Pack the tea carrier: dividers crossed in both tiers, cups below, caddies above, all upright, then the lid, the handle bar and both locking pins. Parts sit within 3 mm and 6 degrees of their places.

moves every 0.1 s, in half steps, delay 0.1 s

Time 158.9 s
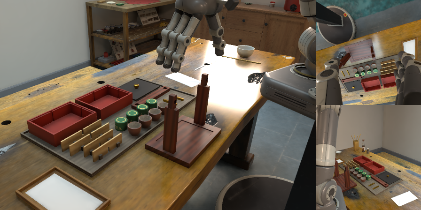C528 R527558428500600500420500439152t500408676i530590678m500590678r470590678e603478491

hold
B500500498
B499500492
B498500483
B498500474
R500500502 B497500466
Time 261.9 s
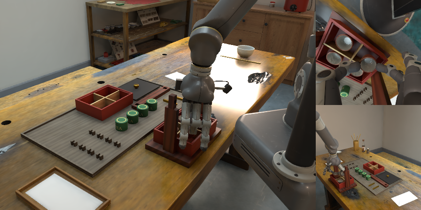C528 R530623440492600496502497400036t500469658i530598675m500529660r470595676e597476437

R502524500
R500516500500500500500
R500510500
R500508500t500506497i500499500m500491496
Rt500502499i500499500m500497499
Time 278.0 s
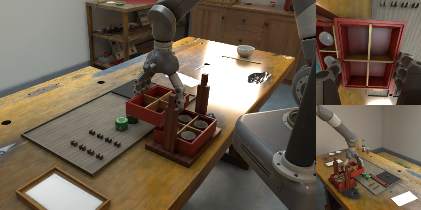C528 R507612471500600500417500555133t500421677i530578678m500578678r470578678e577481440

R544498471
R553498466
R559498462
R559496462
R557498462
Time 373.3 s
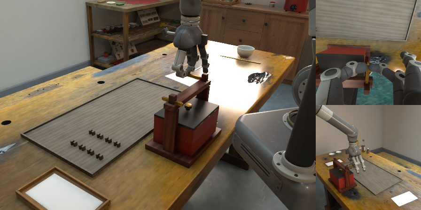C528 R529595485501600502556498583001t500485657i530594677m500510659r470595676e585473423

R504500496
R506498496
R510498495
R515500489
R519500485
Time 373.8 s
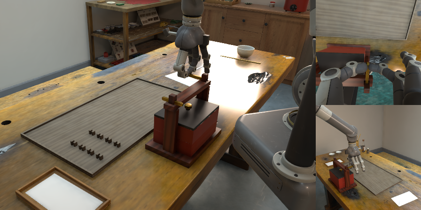C528 R531595483501600502556498583001t500485657i530594677m500510659r470595676e587473421

R523498486
R525500484
R523500484
R519500485t500513492m500478485
R513500493t500505498m500492496
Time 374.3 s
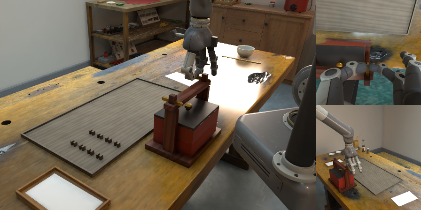C528 R536595480501600502556498583001t500485657i530594677m500510659r470595676e590471417

R506500496t500499500m500501500
R502500498t500498500m500502500
Rt500496500m500503500
Rt500496499m500503499
Rt500493501i500515492m500508500r500514492
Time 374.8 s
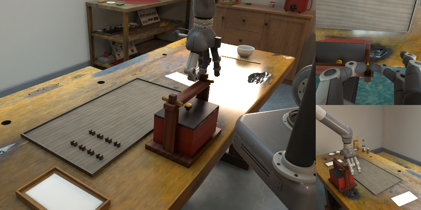C528 R538595478501600502556498583007t500482657i530594677m500513660r470595676e592471415

Rt500496501i500520488m500507500r500517491
Ri500521487m500505500r500517490
R498498502i500516489r500515490
R489494507i500512491r500513490
R479488514i500507494r500511492
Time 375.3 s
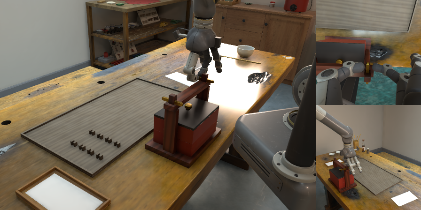C528 R538595479501600502556498583018t500478658i530619662m500520660r470616664e591471416

R464480523
R449472534t500496500i500502498m500504500
R437466541t500488500i500505496m500513500r500501499
R430462547t500483506m500520510
R430462547502500500500t500479515i500503497m500521517
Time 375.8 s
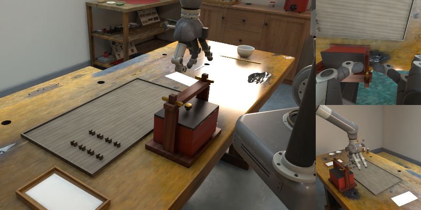C528 R527589486501600502556498583026t500475658i530622660m500524660r470624657e586473422

R437464543t500480517m500516515
R454474531m500512509
R472484520
R487492509
Rt500500499
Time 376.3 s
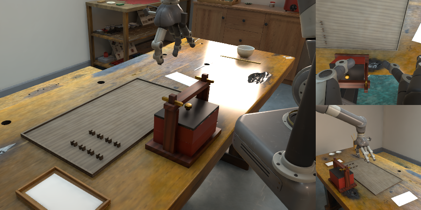C528 R512581496502600502556497583077t500449676i530625657m500549678r470624657e578477430

Rt500499499
hold
hold
hold
hold
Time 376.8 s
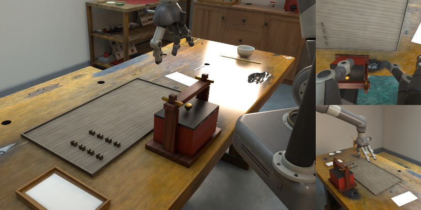C528 R511580496501600503556497583079t500447676i530625657m500550678r470624657e578477431

hold
hold
hold
hold
hold
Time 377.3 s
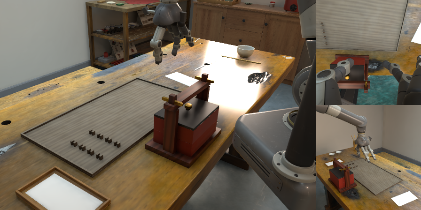C528 R511580496501600503556497583080t500447676i530625657m500550678r470624657e578477431

done
